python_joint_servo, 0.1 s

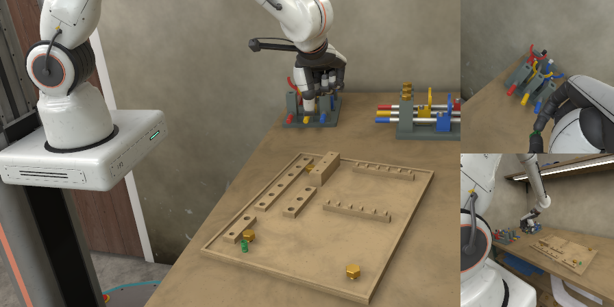R joints -11 28 105 33 63 -131, 549 243 102, -1 2 -100, -5 100 2, 0, tips 24 51 154, 27 79 157, 9 64 89, -14 60 80, -31 59 72. Torso joints 546. Base. Camera 798 -847 541, -36 83 -42, 93 34 -13
arm.servo_j([-0.200, 0.489, 1.827, 0.574, 1.094, -2.295])
arm.gripper.move(0.000)
arm.move_thumb(0.024, 0.051, 0.154)
arm.move_index(0.027, 0.079, 0.157)
arm.move_middle(0.009, 0.064, 0.089)
arm.move_ring(-0.014, 0.060, 0.080)
arm.move_little(-0.031, 0.059, 0.072)
torso.move(0.546)
base.move(0.000, 0.000, 0.000)

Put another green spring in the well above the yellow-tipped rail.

arm.servo_j([-0.289, 0.477, 1.832, 0.636, 1.040, -2.234])
arm.move_thumb(0.025, 0.057, 0.152)
arm.move_index(0.027, 0.073, 0.154)
arm.move_middle(0.009, 0.063, 0.089)
